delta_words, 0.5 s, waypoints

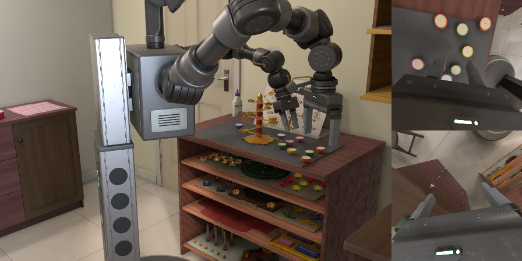R 328 348 1092, 0 100 0, -30 0 95, 110. L 392 508 1705, 24 93 -27, -77 0 -64, 48. Base. Camera 619, 0 29 96, 100 2 0

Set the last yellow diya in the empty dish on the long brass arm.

R right 0 L left 6 down 56 near 50 tipnear 1 ccw 5 tipright 1 B500500500
